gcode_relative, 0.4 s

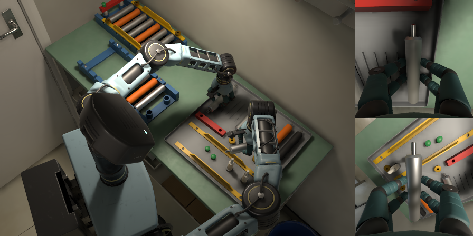R 518 39 157, 0 0 -100, 19 98 0, 22, tips 19 -19 130, 19 20 131, -19 20 131, -19 -19 130. L 584 327 27, 0 0 -100, -35 94 0, 22, tips 19 18 130, 19 -20 131, -19 -20 130, -19 18 130. Base. Camera 41 -368 1264, 23 47 -85, 90 -44 0

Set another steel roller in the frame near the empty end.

T1 G91 G1 X0.0 Y0.0 Z0.0 A0.0 B0.0 C0.0 S7.0
T2 G91 G1 X-0.3 Y-2.1 Z18.7 A0.0 B0.0 C-0.5 S7.4
T2 M100 (thumb) 0.0 0.4 1.0
